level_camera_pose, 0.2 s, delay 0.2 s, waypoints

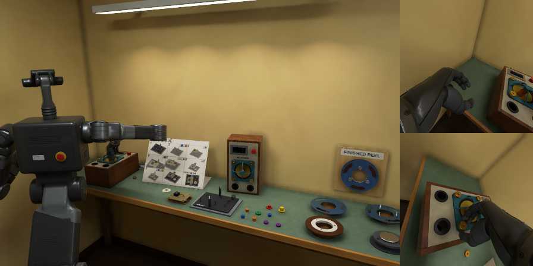R -583 677 1883, 1 100 1, -54 0 84, 26, tips 14 26 124, 24 68 125, 6 67 125, -10 42 58, -22 40 53. L -886 614 1844, 64 71 30, 42 0 -91, 29, tips 15 -25 124, 24 -68 125, 6 -69 126, -10 -40 66, -21 -39 60. Base. Camera 836, -1 26 96, 100 2 0
R354669721501600501446500584026t500500500i500500500m500500500r500500500l500500500 L279654711564571530542500409029t500500500i500500500m500500500r500500500l500500500 B500500500

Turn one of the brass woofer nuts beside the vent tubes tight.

R354669721500600500407500537028t500499500m501501501r500499507l500499505 L278654711564571530542500409029t500501500r500500499
